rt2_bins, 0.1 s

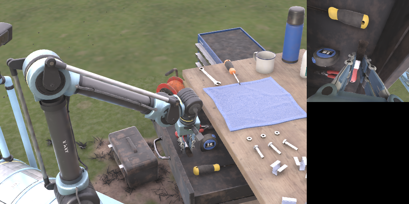R 464 426 811, -15 15 -98, -70 -71 0, 18. Camera 1057 -652 1849, -47 69 -55, 85 52 -7

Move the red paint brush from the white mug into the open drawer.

0 128 129 121 128 128 128 255
